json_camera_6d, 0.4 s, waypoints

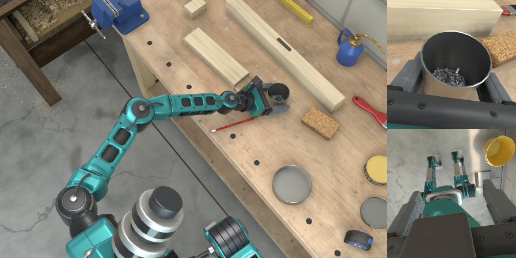R 76 282 1009, 6 40 92, 61 71 -35, 94. L 287 -104 1469, 89 -11 43, 30 87 -40, 74. Camera 1364, -6 -40 -92
{"right": {"position": [0.076, 0.282, 1.009], "rotation": [0.791, -0.578, 0.198, 0.608, 0.714, -0.347], "gripper": 0.094}, "left": {"position": [0.287, -0.104, 1.469], "rotation": [0.332, -0.490, -0.806, 0.298, 0.865, -0.403], "gripper": 0.074}}

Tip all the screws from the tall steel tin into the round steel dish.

{"right": {"position": [0.076, 0.282, 1.008], "rotation": [0.792, -0.578, 0.197, 0.608, 0.714, -0.347], "gripper": 0.094}, "left": {"position": [0.287, -0.111, 1.448], "rotation": [0.330, -0.484, -0.810, 0.294, 0.869, -0.399], "gripper": 0.065}}
